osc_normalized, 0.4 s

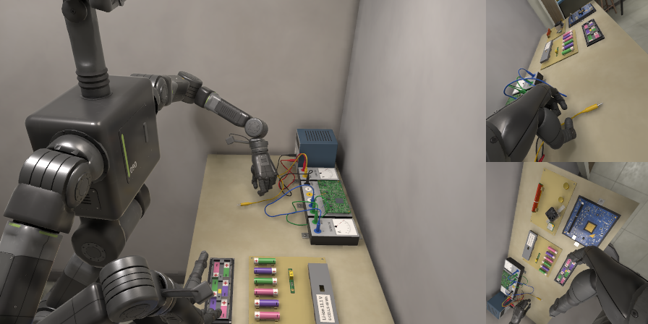R 301 -264 252, 19 94 -29, 23 -33 -92, 96, tips 15 -12 123, 21 106 124, 4 106 125, -13 107 122, -28 104 102. L 322 338 44, -7 -2 -100, -48 88 1, 9, tips 17 -30 107, 18 -64 108, 7 -43 74, -10 -40 66, -21 -39 59. Base. Camera 441 -748 835, -13 84 -52, 99 16 1

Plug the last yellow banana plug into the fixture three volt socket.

[0.003, 0.000, -0.001, 0.000, 0.000, 0.000, -1.00, 0.000, 0.000, 0.000, 0.000, 0.000, 0.000, 0.000, 0.000, 0.000, 0.000, 0.000, 0.000, 0.000, 0.000, 0.000, -0.145, -0.064, -0.134, -0.208, 0.399, -0.147, 0.81, 0.000, 0.000, 0.000, 0.000, 0.000, 0.000, 0.000, 0.000, 0.000, 0.000, 0.000, 0.000, 0.000, 0.000, 0.000, 0.000, 0.000, 0.000]
